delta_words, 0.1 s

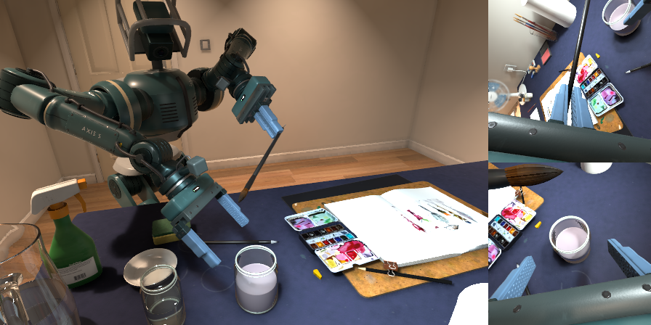R -42 332 422, 65 71 -28, -41 1 -91, 110. L 63 188 614, 49 61 -62, -50 78 37, 7. Camera 1207, -2 40 92, 100 4 0

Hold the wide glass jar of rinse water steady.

R left 1 L up 20 near 9 cw 5 tipright 8 close 7
